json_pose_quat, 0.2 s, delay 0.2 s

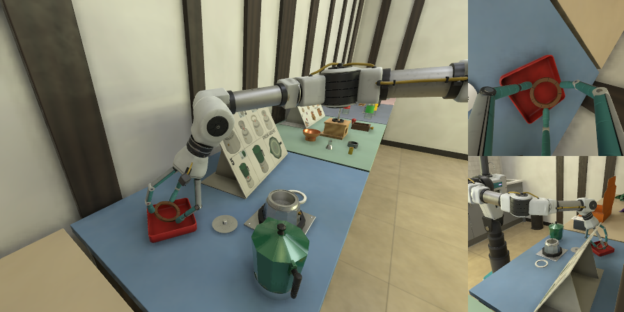R 769 120 41, 43 20 -88, 90 -5 43, 69, tips 0 -41 199, 36 20 200, -35 21 200. Camera 373 439 419, 46 -78 -41, -86 -51 0
{"arm": {"position": [0.769, 0.120, 0.041], "rotation": [0.083, 0.688, 0.684, 0.228], "gripper": 0.069, "thumb": [0.000, -0.041, 0.199], "index": [0.036, 0.020, 0.200], "middle": [-0.035, 0.021, 0.200]}}

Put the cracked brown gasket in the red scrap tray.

{"arm": {"position": [0.769, 0.118, 0.035], "rotation": [0.087, 0.687, 0.684, 0.228], "gripper": 0.067, "thumb": [0.000, -0.040, 0.199], "index": [0.034, 0.019, 0.199], "middle": [-0.034, 0.020, 0.199]}}
